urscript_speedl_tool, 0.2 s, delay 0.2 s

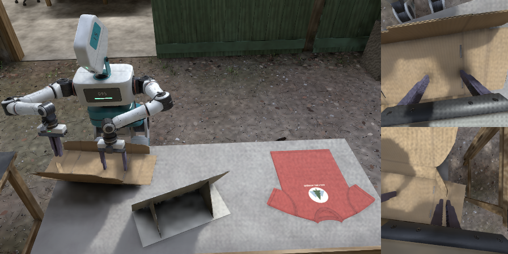R -706 1134 1085, -2 98 -19, -100 0 9, 10. L -427 1228 1067, -2 98 -18, 100 0 -8, 100. Base. Camera 2045, -1 66 75, 100 2 0

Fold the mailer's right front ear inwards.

speedl(in_tool([-0.181, 0.025, -0.010, 0.01, -0.22, 0.00]), a=5) # right
rq_move(235) # right
speedl(in_tool([0.000, 0.000, 0.000, 0.00, 0.00, 0.00]), a=5) # left
rq_move(56) # left
set_base([0.000, 0.000, 0.00])
